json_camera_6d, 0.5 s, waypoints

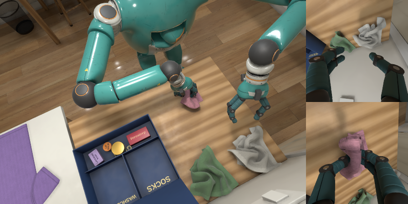R 164 -38 853, 44 30 84, 89 -26 -38, 11, tips 0 -20 146, 12 9 147, -12 8 148. L 322 51 652, 9 80 60, 100 -4 -9, 60, tips 0 39 146, 12 -38 147, -12 -38 147. Base. Camera 852, -9 -38 -92
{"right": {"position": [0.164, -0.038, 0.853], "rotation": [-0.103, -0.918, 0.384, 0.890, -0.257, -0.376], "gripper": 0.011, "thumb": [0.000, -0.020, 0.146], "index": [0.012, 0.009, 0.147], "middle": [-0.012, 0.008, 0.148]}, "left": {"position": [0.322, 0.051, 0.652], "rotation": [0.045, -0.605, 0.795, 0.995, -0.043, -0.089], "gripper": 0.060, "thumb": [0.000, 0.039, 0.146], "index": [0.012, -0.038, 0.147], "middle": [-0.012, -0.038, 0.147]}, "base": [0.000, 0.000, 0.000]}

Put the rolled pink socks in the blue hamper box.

{"right": {"position": [0.132, -0.035, 0.759], "rotation": [-0.276, -0.880, 0.387, 0.961, -0.258, 0.097], "gripper": 0.001, "thumb": [0.000, -0.009, 0.142], "index": [0.012, 0.000, 0.144], "middle": [-0.012, 0.000, 0.144]}, "left": {"position": [0.322, 0.051, 0.652], "rotation": [0.045, -0.604, 0.796, 0.995, -0.042, -0.089], "gripper": 0.060, "thumb": [0.000, 0.039, 0.146], "index": [0.012, -0.038, 0.147], "middle": [-0.012, -0.038, 0.147]}, "base": [0.000, 0.000, 0.000]}
